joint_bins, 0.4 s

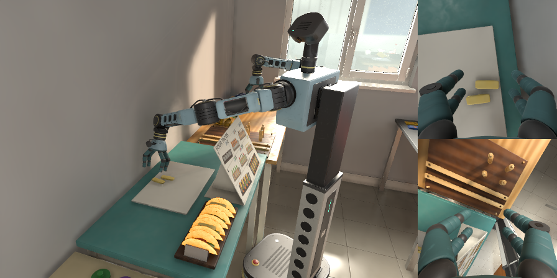R joints 91 52 -81 108 -86 99 8, 454 -199 1147, 0 0 -100, -67 -74 0, 53, tips 19 -35 131, 19 35 131, -19 35 131, -19 -35 131. L joints 73 57 -95 61 -110 78 27, 496 540 943, -11 36 -93, 96 28 0, 80, tips 19 48 131, 19 -48 131, -19 -48 131, -19 48 131. Torso joints 824. Base. Camera -494 1212 1629, 62 -66 -42, -72 -69 1

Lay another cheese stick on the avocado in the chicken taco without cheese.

128 128 128 128 128 128 128 122 128 128 128 128 128 128 128 128 128 128 128 128 110 109 127 99 130 107 123 181 128 128 128 128 128 128 128 128 128 128 128 128 128 128 128 128
